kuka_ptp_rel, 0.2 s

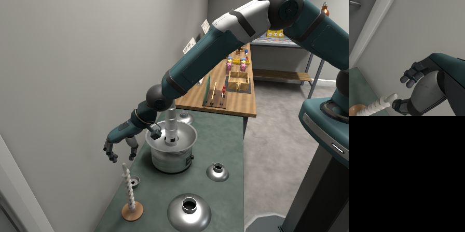R joints 5 50 85 5 0, 747 -41 292, 6 -1 -100, 100 -8 6, 35, tips 15 22 124, 24 72 126, 6 72 125. Torso joints 763. Base. Camera 653 494 785, -11 -83 -55, -99 14 -1

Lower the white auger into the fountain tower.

PTP_REL {A1 0.04, A2 1.11, A3 -0.24, A4 -0.86, A5 -0.03}
GRIP(26.2)
SET_thumb({thumb_x -0.1, thumb_y 5.3, thumb_z 0.0})
SET_index({index_x -0.1, index_y -5.0, index_z 0.2})
SET_middle({middle_x 0.0, middle_y -5.2, middle_z -0.1})
